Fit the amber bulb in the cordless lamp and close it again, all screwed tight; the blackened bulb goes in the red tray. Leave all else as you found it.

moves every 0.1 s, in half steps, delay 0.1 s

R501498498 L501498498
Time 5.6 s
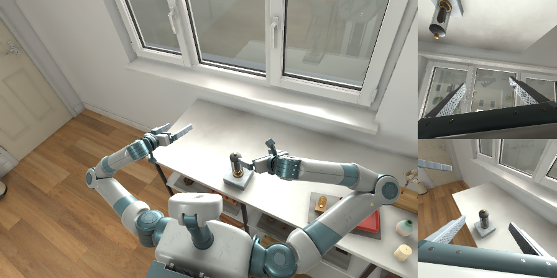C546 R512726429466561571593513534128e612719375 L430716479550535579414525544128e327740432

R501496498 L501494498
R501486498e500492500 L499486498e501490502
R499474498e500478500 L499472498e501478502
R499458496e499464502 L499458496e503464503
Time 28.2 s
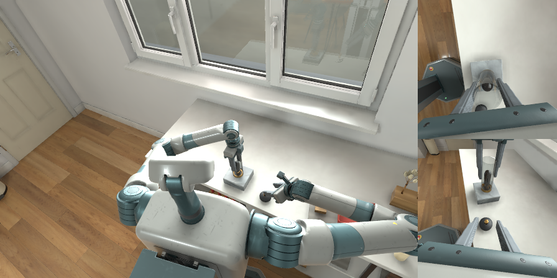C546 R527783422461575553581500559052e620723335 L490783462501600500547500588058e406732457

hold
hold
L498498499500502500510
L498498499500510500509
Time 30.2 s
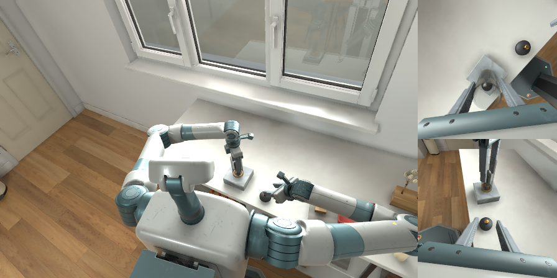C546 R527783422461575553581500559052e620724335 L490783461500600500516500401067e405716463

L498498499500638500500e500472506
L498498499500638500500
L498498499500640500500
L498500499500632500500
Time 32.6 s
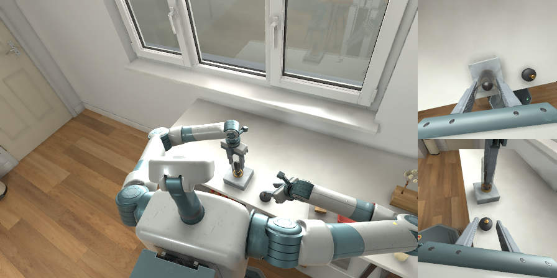C546 R527783422461575553581500559052e620723335 L490783462500600499590500456058e405720462

L498496499500360500500
L498496499500360500500
L498496499500362500500
L498496499500362500500e507532488
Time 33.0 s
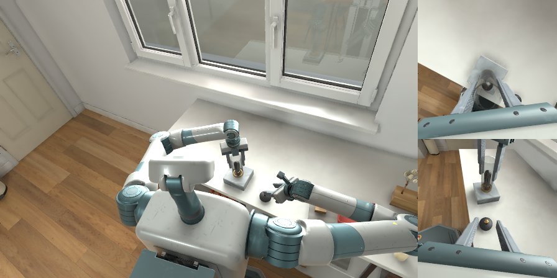C546 R527783422461575553581500559052e620723335 L490783462500600499596500530058e406726460

L498496499500362500500
L498496499500368500500
L498494499500404500500
L498492499500444500500
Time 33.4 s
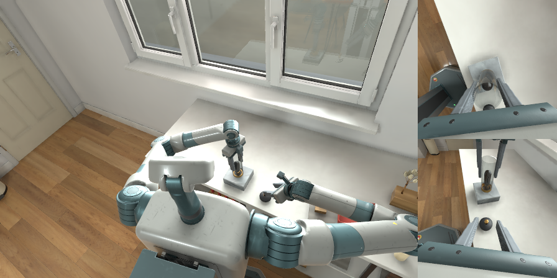C546 R527783422461575553581500559052e620724335 L490783462500600500559500581058e406730458

L498492499
hold
hold
hold
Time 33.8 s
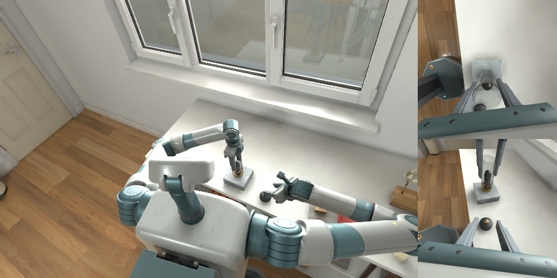C546 R527783422461575553581500559052e620724335 L490782462500600500545500589058e407732457

hold
R498496499495508504500 L498484499
R498492499488518510500 L498470499e503476510
R496486499479536521500 L498442499e502444522
R495482497467554530500 L498416499e502406535
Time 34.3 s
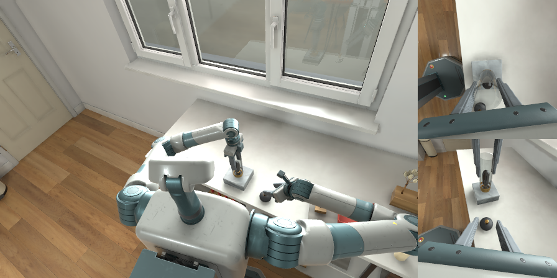C546 R527782422462576552584505555052e620724335 L490780462500600500545500589058e407731458

R495476495457572539500 L498388499e502392537
R495472495449586546500 L496370499e508404529
R495470495445596547500 L487368504502500499500
R495470497445602547500 L474376510506500498500
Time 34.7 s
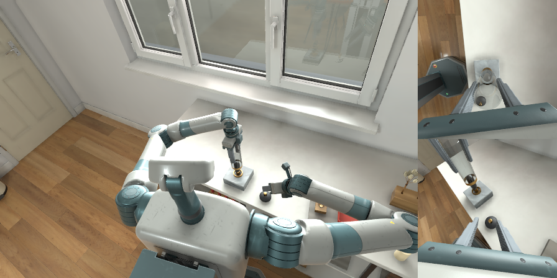C546 R526778421465581547593536507052e618727339 L490760462501600500545499589058e407713464

R493468498445606547500 L446402524513500496500
R493468498446608544500 L420428539521500494500
R493468496447610542500 L389458556529500492500
R493468496449610541500 L368482569536500488500
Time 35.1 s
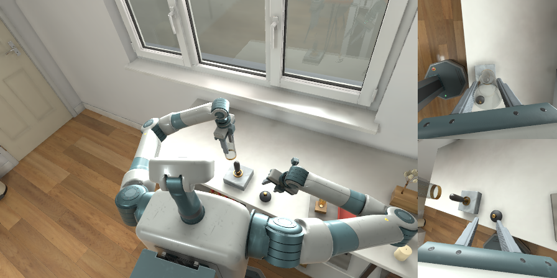C546 R526773421470586541567550445052e615730347 L480747467504599510545489589058e396706465

R495468495451612539500 L357504574540500487500
R495468495452614536500 L355520574544500487500
R495468495454614534500 L358540571546500487500e318526431
R495468497455616532500 L366558569548500486500e322532415
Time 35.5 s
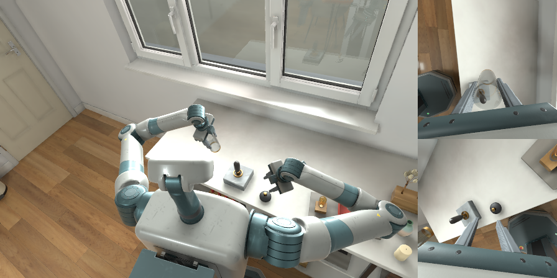C546 R525769421474590535510538408052e611734355 L458750480511594533543466584058e368709458

R495470497456618529500 L372574568548500486500e328538401
R494470500458618528500 L380584561548500486500e345540392
R486474510460620526500e459508576 L398592552542500488500e371540397
R479480522463620523500e473468587 L420596539535500490500e404538411
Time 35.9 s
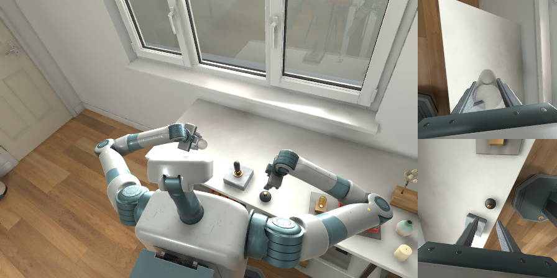C546 R524764421479594528447513416052e605737365 L438763490518581555539443572058e343715442

R469488536464622521500e472444599 L446598524523500493500e440538436
R460494551466622518500e469432604 L468592513513500496500
R452498559468624518500e459436605 L485576504
R450500564469624515500e450442602 L494554502
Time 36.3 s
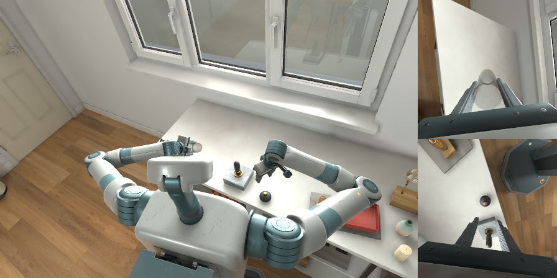C546 R519763427485596522409495459052e601730377 L432776494520575563537435566058e336719434

R450500564470624513500e442444597 L498530499
R448500565472626512500e439446592
R448502565476626509500e433456586
R446502565477626507500e430456582
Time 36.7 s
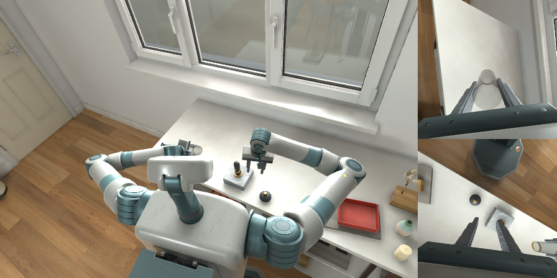C546 R509764439491599513408487536052e590719396 L431782494520575563537434566058e335722432

R446502565478626504500e424460578
R446502567482624501500e418474571
R444508566483618499500e417468567
R442516566487610498503e414474562
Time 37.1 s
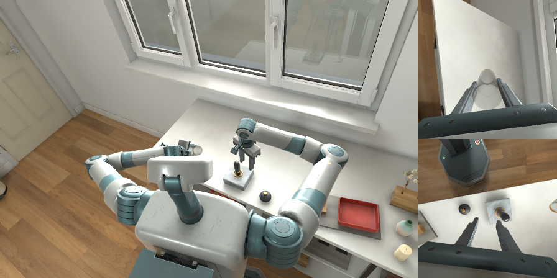C546 R502764449495600506444493583052e581715406 L431782494520575563537434566058e335722432

R445526561491592496500e417486553
R449530556493574496500
R460528543495554497500
R471520529498536499500
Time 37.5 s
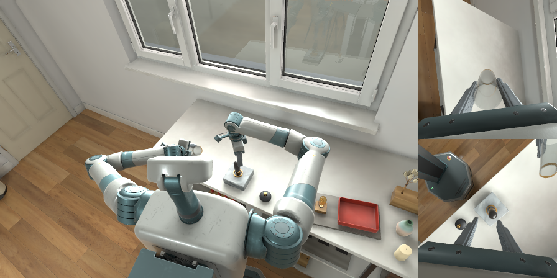C546 R493768459499600500490500600055e567712415 L431782494520575563537434566058e335722432

R483512515
R491504505502510499500
hold
hold
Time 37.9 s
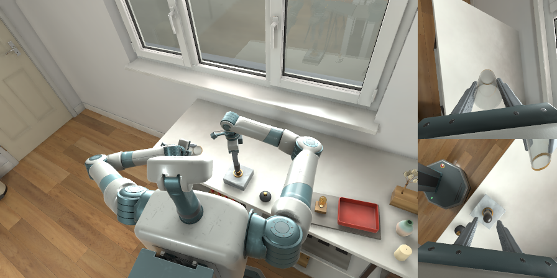C546 R490771462500600500503500600055e562713417 L431782494520575563537434566058e335722433

hold
hold
R501498498
L501496498502500499500
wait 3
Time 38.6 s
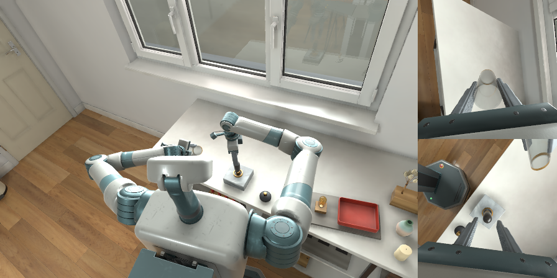C546 R490771462500600500503500600055e562713417 L431782494520574564537434565058e335722432

hold
hold
R503498497 L503498497
R505498496 L505496496
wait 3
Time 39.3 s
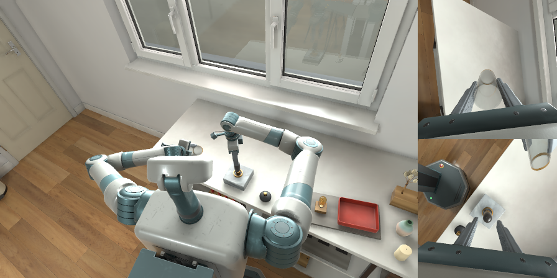C546 R490771462500600500503500600055e562714417 L432782494520574564537434565058e335722433

hold
R501512496
R501530496
R501560498
R503584497
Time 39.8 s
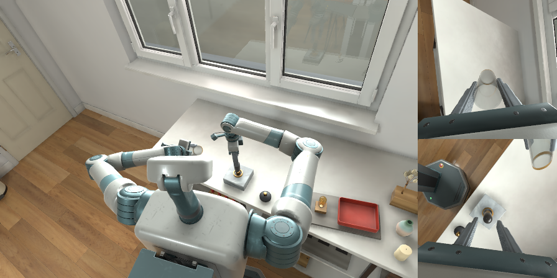C546 R490775462500600500503500600055e562716416 L432782494520574564537434565058e336722433

R501594498
R501588498
R501568496
R501544498
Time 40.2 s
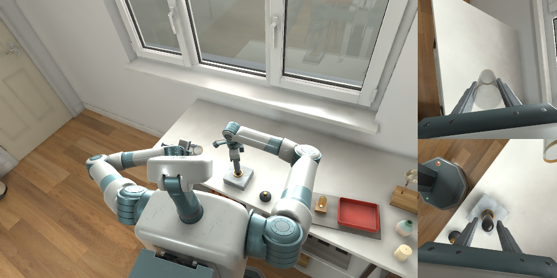C546 R490789462500600499503501600055e561724414 L432782494520574564537434565058e336722433

hold
R501508498
hold
R501500498500500500471
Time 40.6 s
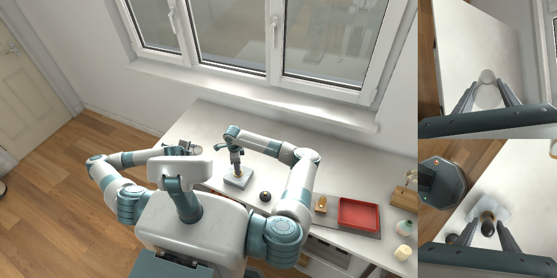C546 R490792462500600500503500600055e561726413 L432782494520574564537434565058e336722433

Re501494502
hold
hold
R501498496
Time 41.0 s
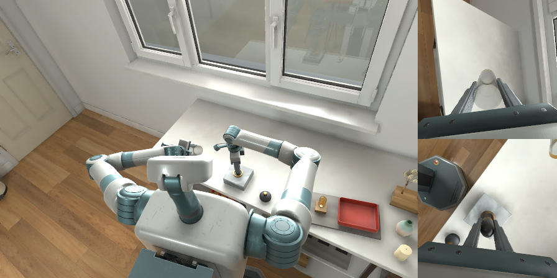C546 R491792462500600500503500600031e561725414 L432782494520574564537434565058e335722433

R501498496500500500493
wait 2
R501498496500454500500
R501498496500406500500
R501498496500368500500e503470510
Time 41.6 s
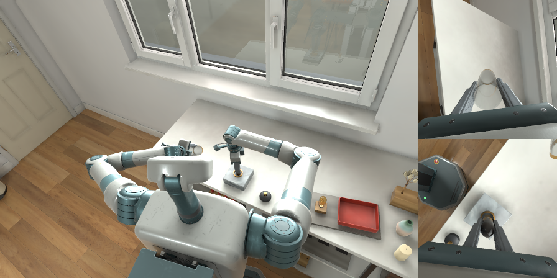C546 R491792462500600500493500600031e561724414 L432782494520574564537434565058e335722433

R501498496500354500500
R501498496500348500500
R501498496500348500500e501464512
R501498496500346500500
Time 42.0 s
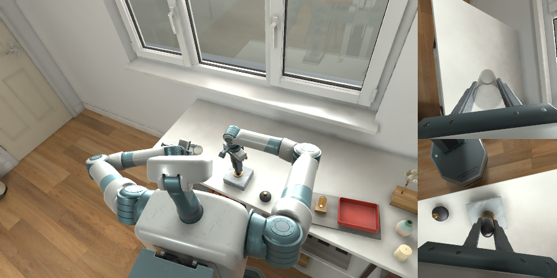C546 R490792462500600500432500573031e562720415 L432782494520574564537434565058e335722433

R501498496500346500500
R501498496500346500500
R501498496498346501500
R501498496498346501500e494472510
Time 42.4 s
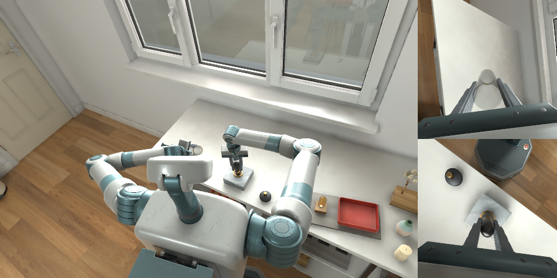C546 R490792462500600500401500489031e562714417 L432782494520574564537434565058e335722433

R503498495500346500500
R503498495500346500500
R503498495500346500500
R503498495500348500500e496476507
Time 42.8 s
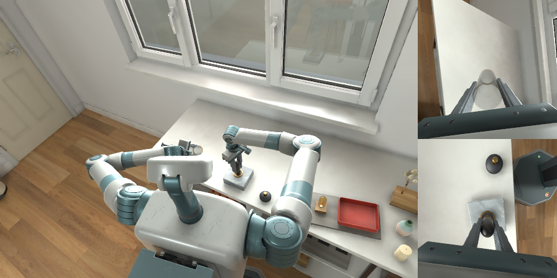C546 R490792462500600500433500425031e562711418 L431782494520574564537434565058e335722433

R503498495500348500500
R503498495500346500500
R503498495500346500500
R503498495500346500500e495482505
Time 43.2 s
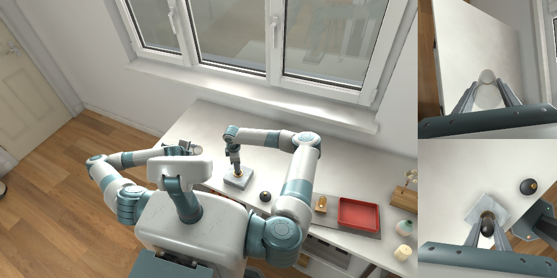C546 R490791462500600500520500402031e562707419 L432782494520574564537434565058e336723433

R503498495500346500500
R503498497500346500500
R503498497500346500500e493482506
R503498497500346500500
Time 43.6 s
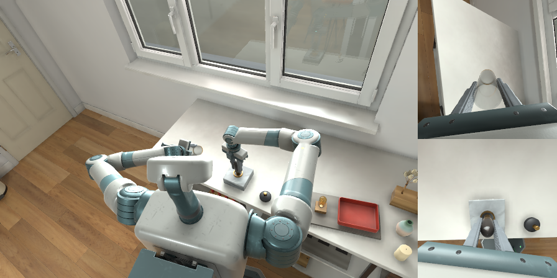C546 R490791461500600500586500450031e562704419 L432782494520574564537434565058e336722433

R503498497500348500500
R503498497500348500500
R503498497500356500500e497486503
R501498498500394500500
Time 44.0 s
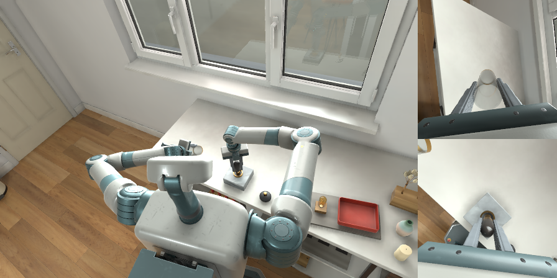C546 R490791461500600500598500520031e561702419 L432782494520574564537434565058e336722433

R501498498500438500500
hold
hold
hold
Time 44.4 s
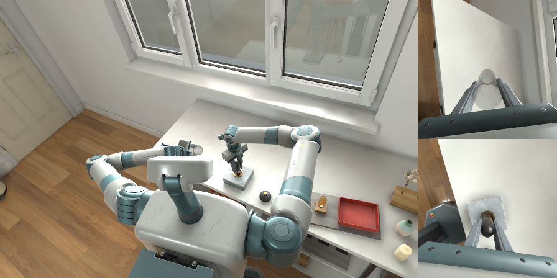C546 R490791461500600500579500561031e561700420 L432782494520574564537434565058e336722433

hold
R501498498500502500510
R501498498500510500509
R501498498500548500500
